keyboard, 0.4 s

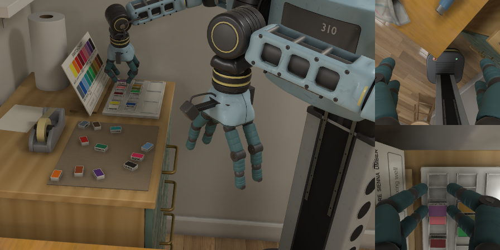R -180 600 1362, 1 96 30, 100 0 -3, 25, tips 19 -21 131, 19 20 131, -19 22 131, -19 -22 131. L 84 420 630, 0 100 0, -59 0 81, 112, tips 19 66 131, 19 -66 131, -19 -66 131, -19 66 131. Base. Camera 1446, 3 49 87, 100 -6 0

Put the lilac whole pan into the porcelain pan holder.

R> f5 e1 middle 0 -1 0 ring 0 1 0
